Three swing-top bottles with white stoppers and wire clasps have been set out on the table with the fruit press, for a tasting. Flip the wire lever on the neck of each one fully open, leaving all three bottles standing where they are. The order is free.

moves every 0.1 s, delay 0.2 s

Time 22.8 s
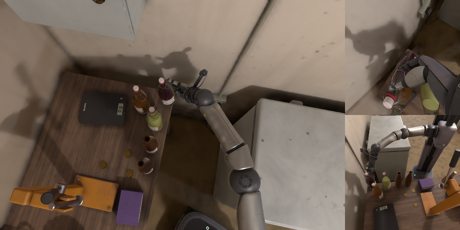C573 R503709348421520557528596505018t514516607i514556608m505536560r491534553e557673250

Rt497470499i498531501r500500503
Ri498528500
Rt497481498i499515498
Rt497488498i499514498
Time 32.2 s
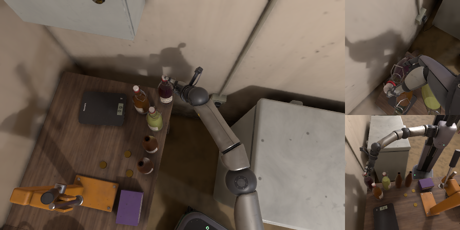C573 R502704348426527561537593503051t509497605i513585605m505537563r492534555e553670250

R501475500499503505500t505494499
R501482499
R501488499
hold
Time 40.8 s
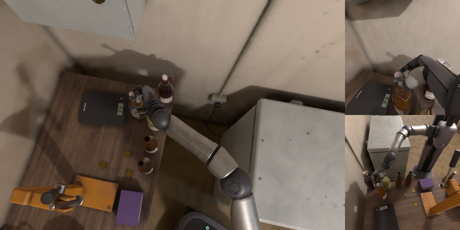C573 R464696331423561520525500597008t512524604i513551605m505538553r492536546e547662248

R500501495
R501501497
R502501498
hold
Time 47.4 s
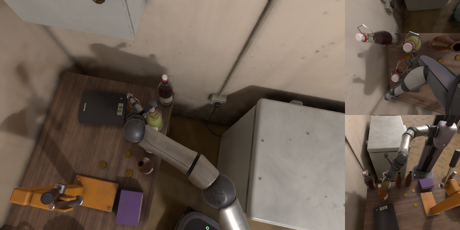C573 R467695323463528588526595481061t512489603i513589604m505537562r492534555e534659243

R500502498499501501500
hold
hold
R501498499
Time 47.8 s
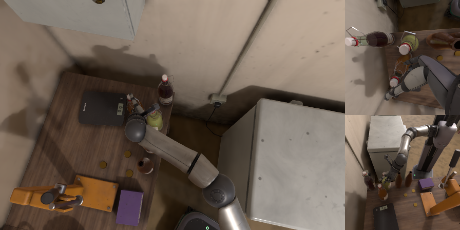C573 R468698323466529589521595477061t512489603i513589604m505537562r492534555e534660244

R501498499
hold
hold
R500499499
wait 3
Ri506509496
hold
Ri505509496
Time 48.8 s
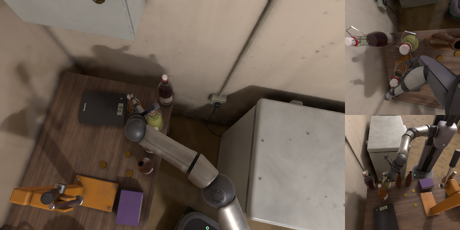C573 R468698323466530589522595477061t512489603i513589604m505537562r492534555e533661244

Ri502503499
Ri501501500
Ri500501500
hold
hold
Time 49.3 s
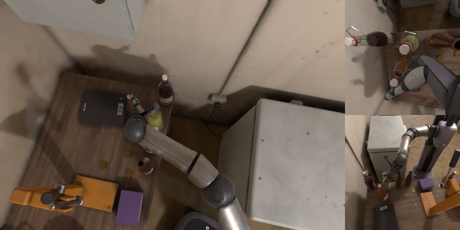C573 R468698323466530589522595477066t512489603i519599600m505537562r492534555e533661244

hold
R499505500
R497512500501500500500
R495519502
R494522503501500499500
R494520504
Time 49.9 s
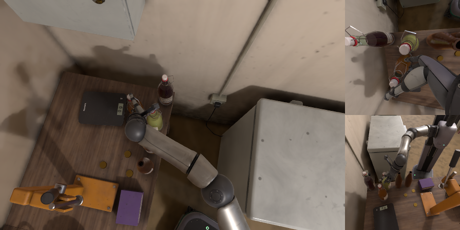C573 R468700323466529589521595477066t512489603i519599600m505537562r492534555e533661244

R494515503
R496508502
R498504500
hold
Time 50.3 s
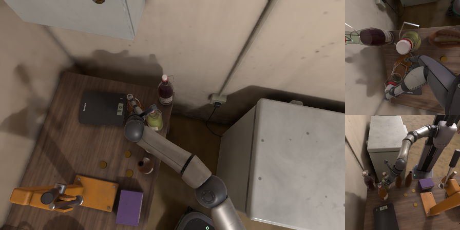C573 R466707325466529589522595478066t512489603i519599600m505537562r492534555e529666243

hold
hold
hold
R500501499i494482505
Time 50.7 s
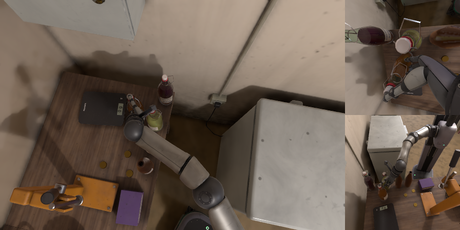C573 R465708325466529589522595478069t513486602i519599600m505537562r492534555e527667242

Ri494479505
R500502499
R500501500i499488500
Ri499498501
R500499499500500499500t500513504i500493502m500500499
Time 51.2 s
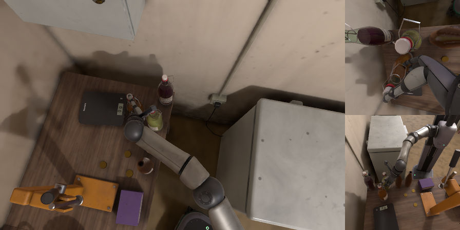C573 R465708325466529589522595478062t513486602i513583605m505537562r492534555e527667242

Rt500520505i500487502m500500497r500500498
R500499498499500498500t500524506i501481501
Rm500500497r500500497
Rt499522505m500500497
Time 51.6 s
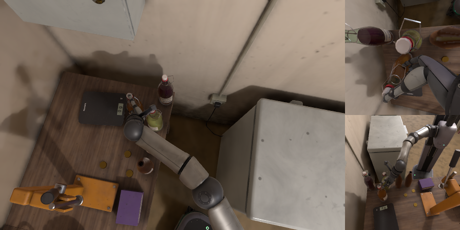C573 R465708325466530589523595477060t513486602i513580606m505537561r492534555e527667242

R501500499499500499500r500500498
Rm500500497r500500498
hold
Rm500500498r500500498
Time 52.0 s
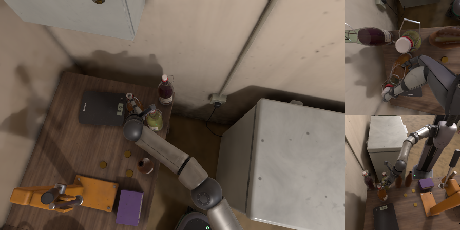C573 R465708325466530589524594477059t514486602i513580606m505537557r492534552e526667242

Rm500500498r500500498
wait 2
R501500498499500498500t498532505i501473499m500501499r500501499
R501500498498500497500t499538504i502468497
R501500497497500496500t499538504i502467497r500501499
R502500497496500496500r500501499
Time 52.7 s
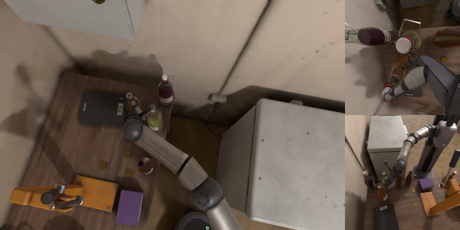C573 R465708325467531589524594476059t513487602i513579606m505537554r492534549e526667242

hold
hold
hold
hold
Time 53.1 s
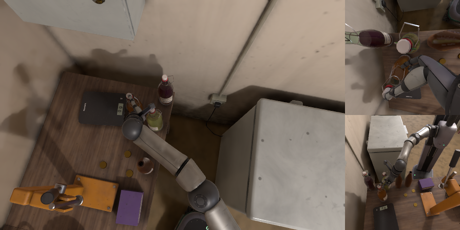C573 R466707325468535588527592474055t512489603i514574606m505538553r492535547e523668240

R500503498499500498500t501540503i502469495r500501500
R500504498498500498500t501542503
R501503498498500497500t501543502i502468494
R501503498497500497500t500545502i502467494
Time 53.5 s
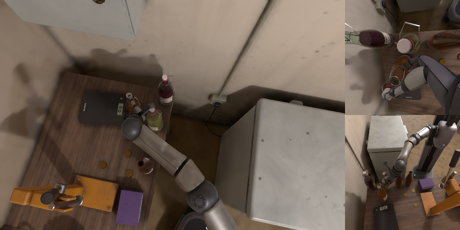C573 R466708325468535588528592473055t513488603i514573606m505538553r492536547e523668240

Rt500547502i502467493
Rt500548501i502466492
R501503498t499549501i502465492
hold
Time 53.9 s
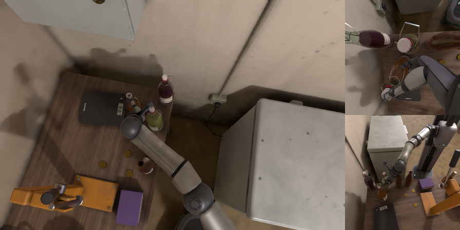C573 R466708325468537587530591472055t514487602i514572607m505538553r492536547e520670239

hold
R501502497498500498500
R502501497497500497500
R503501496
R503501496497500497500
hold
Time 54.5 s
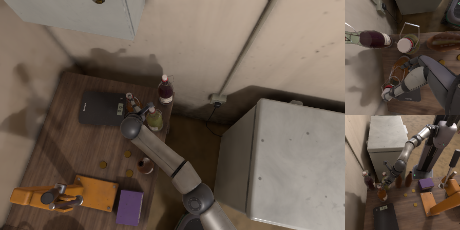C573 R466707325469537587530591472055t513488603i513572607m505538553r492536547e520670238

hold
hold
R500504499499500499500t500550500i503468491
Rt501482498i498531503m500499507r500498506
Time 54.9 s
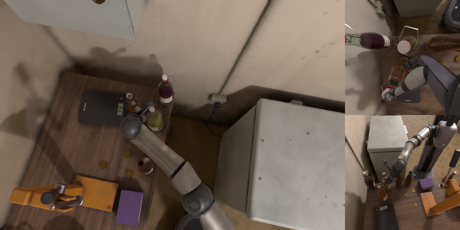C573 R467707324469540587532590470051t512490603i513568607m505538553r492536547e519669238

hold
Rr500499505
Rt500486498i500511500m500500504r500499504
R500499499t500491499
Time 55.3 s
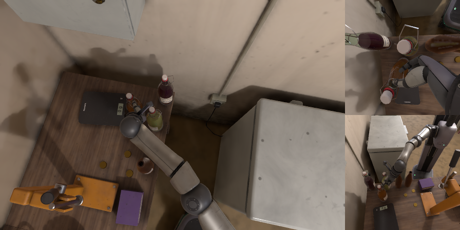C573 R467708324470541586533589469022t513516606i513564605m505537558r492535552e519670238

Rt500493499
Rt500496500
Rt500498500
R501496500501499501500t500499500
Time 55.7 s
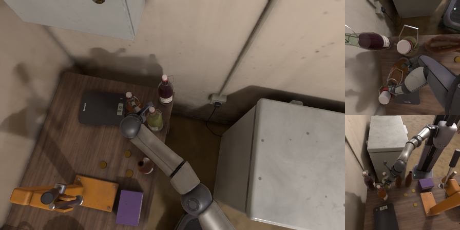C573 R467708324470541586533589469041t513502604i513575605m505537562r492534555e519670238

R502494499503498504500
R503492498504496507500t499500500
R505491496505495509500
R504489497505495509500
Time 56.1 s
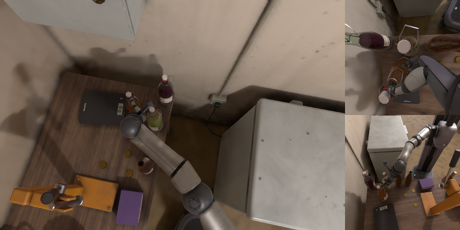C573 R467708324469539586532590471042t513502604i513575605m505537562r492534556e521669239

R501486499504497507500t500501500
R498485502502498504500
R497487504
R497489504
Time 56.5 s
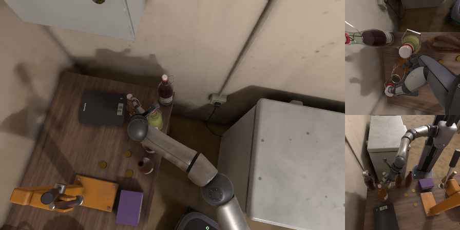C573 R468704324461531587525594477041t512502604i513575605m505537562r492534556e534663244

R498493502
R499495500
hold
hold
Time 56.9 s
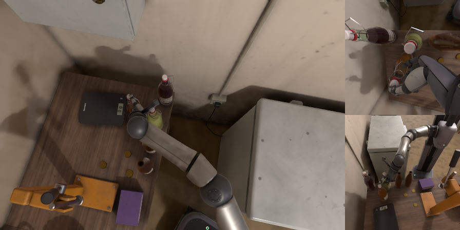C573 R467701325460530586524595478041t512503604i513575605m505537562r492534556e532663244

hold
Rt498488499i504503501
Ri506516497
Rt499490499i505516496
Rt499495499i502515496
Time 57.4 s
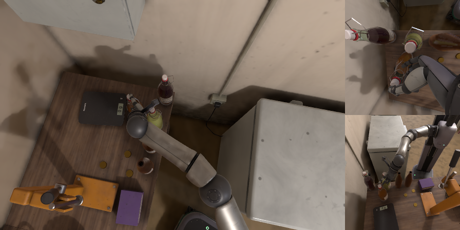C573 R467700325460530586524595478044t512501604i514576606m505537562r492534556e532663244

hold
Rt500499500i501506498
Ri500504498
hold
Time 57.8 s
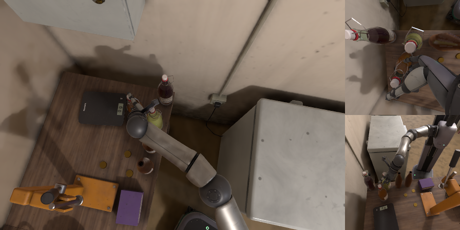C573 R467700325460530586524595478063t510490603i518595602m505537562r492534556e532663244

Ri500502499
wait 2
R500504498501501500500
R499510497502503500500
R497515498502504500500
R495517499502504499500
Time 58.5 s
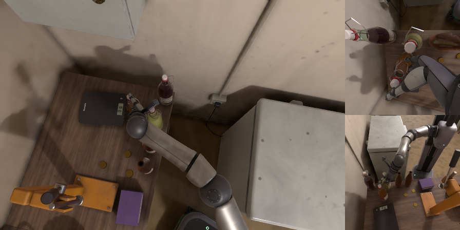C573 R467701325460530587524595478066t510490603i519600599m505537562r492534556e532663244

R495515501
R497511501
R498507500
hold
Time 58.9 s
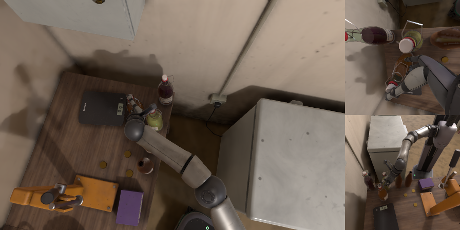C573 R465707326464528589524595479066t510490603i519600599m505537562r492534556e529666243

R500502499t500503501
Rt501507502
Rt501510503
Rt502512504
Rt503514504
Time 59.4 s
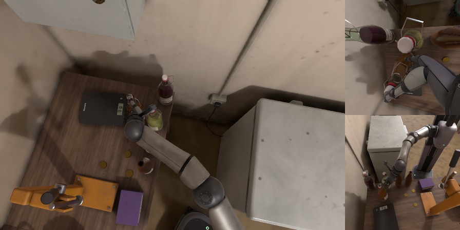C573 R465708326464528589523595479069t512487602i519600599m505537562r492534556e528667242

R501501499500500500500t505514504
R501502500t505515504
hold
Rt498501500i494482506
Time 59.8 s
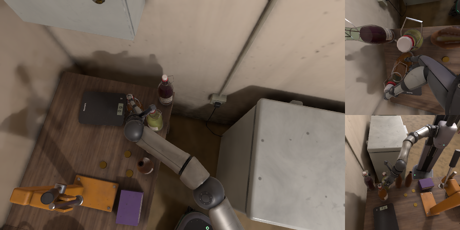C573 R465707325464528589523595480066t514490603i519600599m505537562r492534556e528667242

R501503500i494478506
R501502500t498501500
Rt500503501
Ri499491501
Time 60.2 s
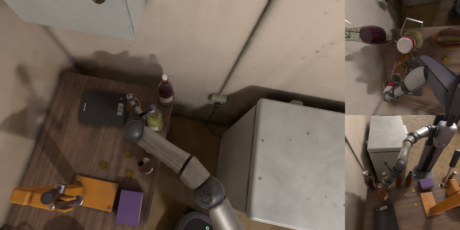C573 R465708326464528589524595479062t513486602i514586604m505537562r492534556e528667242

R499499499500500500500t500513504
Rt500521505i500485502m500500498r500500498
Rt501529504i501478501m500500497
R500499499500500499500t500529504i501476501r500500497
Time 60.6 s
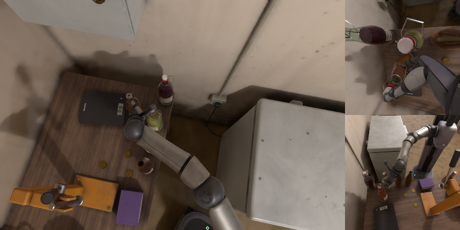C573 R465708326464528589524595479060t513487602i513582605m505537562r492534555e528667242

Rm500500497
R500500500499500499500r500500498
Rm500500497r500500498
hold
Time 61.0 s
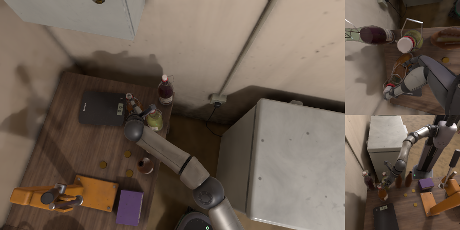C573 R465707326464529589524595479058t513489603i513582605m505537558r492534552e527667242

R500501499m500500497r500500498
hold
Rm500500498r500500498
hold
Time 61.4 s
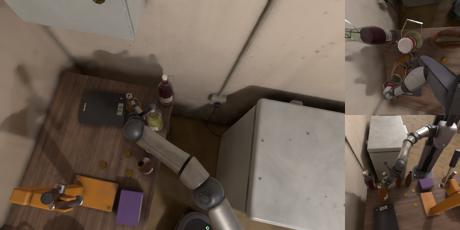C573 R465707326464529589524595479058t513489603i513582605m505537555r492534550e527667242

hold
Rt500539502i502464497m500501499r500501499
Rt501549499i503455493
R499502500500500499500t501550499i503454493r500501499
Ri503455492r500501499
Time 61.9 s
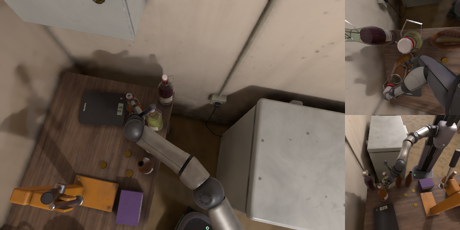C573 R465707325464529589524595478058t512489603i513581605m505537553r492534548e527667242

hold
hold
hold
R500502500499500499500
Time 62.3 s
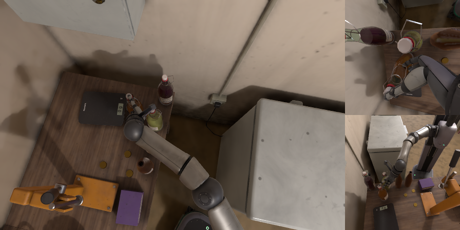C573 R465707325465530589525594478057t512489603i513580605m505538553r492535547e527667242

R500502500498500498500
R501508500497500496500t501507499i499523502m500499509r500498508
R501511501496500496500t501506498i497540506
R502509500t500509498i497534503
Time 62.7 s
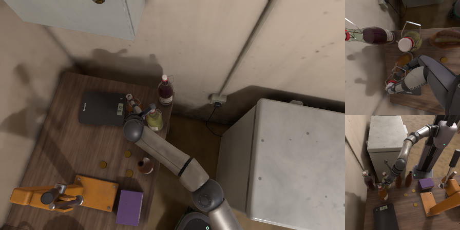C573 R465705325464529589525594479027t512499606i516539599m506538553r492535547e526667242

Rt499515499i499510499
Rt499516499i500499500
Rt498517499
Rt498518499
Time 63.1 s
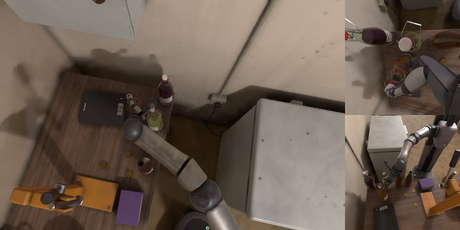C573 R465706325465532588527594477049t514495603i512577605m505537562r492533555e525667241

R499501501500500500500t498519498
Rt498520498
Rt498521498
hold
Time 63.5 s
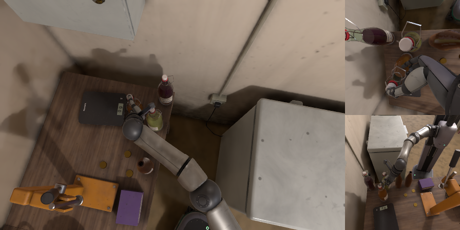C573 R465705325464531588526594478044t514499604i513575605m505537562r492533555e525667241

Rt498517498
R501506499t498511500i500505500
R501503499t498505503i500510500
R501497499t497504503
R501488499500501500500t498505502
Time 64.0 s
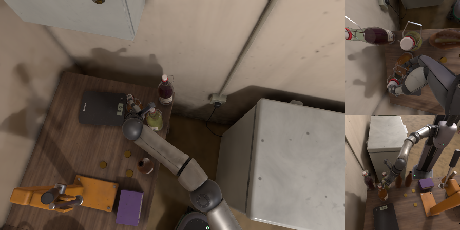C573 R465704325464530588526594478042t513502604i513576605m505537562r492533555e525667241

R502479498500501501500t499505501i500501500
R503474498501501502500t500501500
R504473497501501502500t502493499
R504477497t502491498
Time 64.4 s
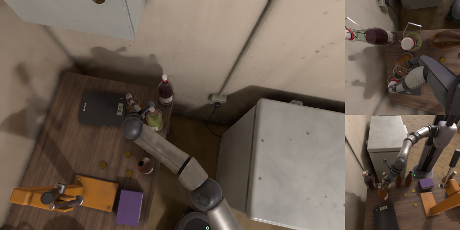C573 R465702325465531588526594477045t510503606i512585605m505537562r492533555e526665241

R503482497t502492498
R501488498
R500493498
Rt500499500
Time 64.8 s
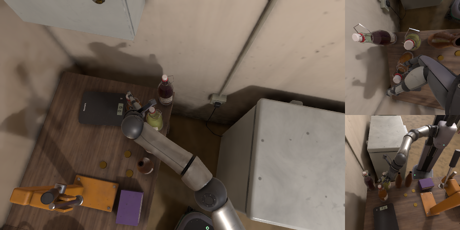C573 R466694325465530589524594478053t512496605i512585605m505537562r492533555e528661241

hold
hold
R501497499
R501497498
R503496495
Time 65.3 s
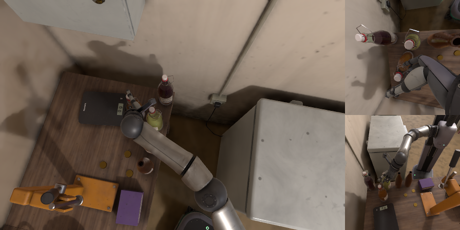C573 R466693325465530589524594478055t512493604i512585605m505537562r492533555e528661241

R504496491
R506490489
R506483489
R504476493502496497500
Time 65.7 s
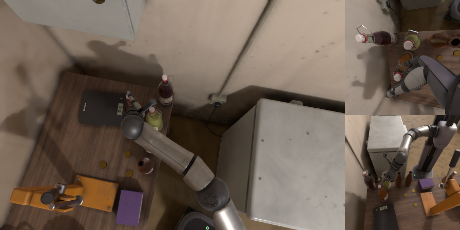C573 R467692324465530589524594478055t512493604i512586605m505537562r492533555e530659242

R502475498505491493500
R501482501510483487500
R501490503513477483500
R502496504516472480500
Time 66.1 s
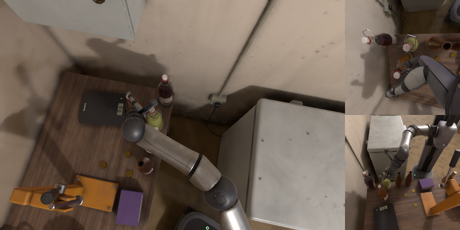C573 R468686322463529588528594481055t512493604i512585605m505537562r492533555e534656242

R502498505517471479500
R501499505517470479500
R500500505517470479500
R500501505516470478500
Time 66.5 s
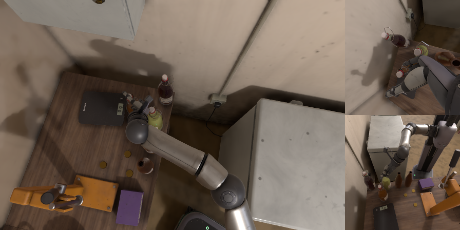C573 R468684323444525579549587507055t512493604i512585605m505537562r492533555e540654244

R501501505517470478500
R501501505517470478500
R500503505517470479500
R500504506517470479500
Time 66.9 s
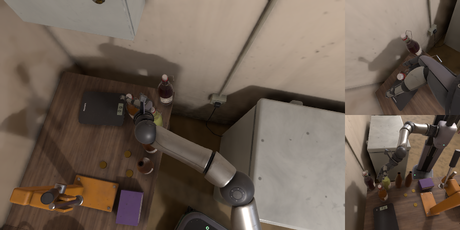C573 R467684325426529561561568541055t512493604i512585605m505537562r492533555e546654245

R499506506517470479500
R499506506517470478500
R498507505517471478500
R498507505517471478500
